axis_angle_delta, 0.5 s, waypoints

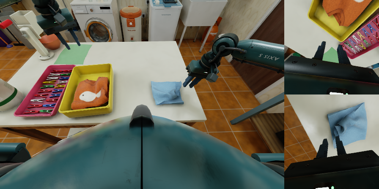R 437 -226 959, 1 23 -97, -1 97 23, 24. L 565 314 1091, 13 -1 -99, -51 86 -8, 36. Base. Head 0 55. Camera 101 0 1354, 57 0 -82, 0 -100 0

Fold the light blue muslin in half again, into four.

right position: 0.0 0.0 0.3; rotation: -0.77 0.63 -0.13 0.4
left position: 0.0 -0.1 0.0; rotation: -0.14 -0.39 0.91 0.3
base: 0.0 -0.1 0.0
head: -0.1 0.0
